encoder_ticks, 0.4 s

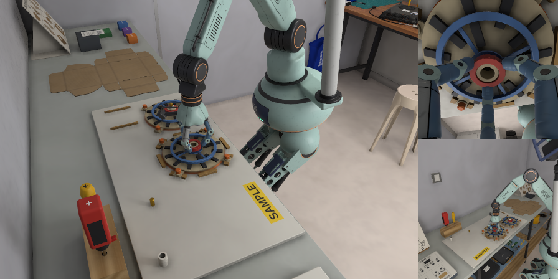R joints -31 27 106 -8 38 166, 395 247 50, 1 1 -100, -64 -77 -1, 43, tips 0 -30 146, 26 14 146, -25 14 146. Torso joints 224. Base. Camera 603 1040 678, -25 -76 -60, -95 32 0
1701,2358,3252,1958,2482,3937,43,0,-30,146,26,14,146,-25,14,146,224,0,0,2048

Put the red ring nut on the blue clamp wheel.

1701,2360,3249,1956,2484,3937,51,0,-35,146,31,17,146,-29,16,146,224,0,0,2048
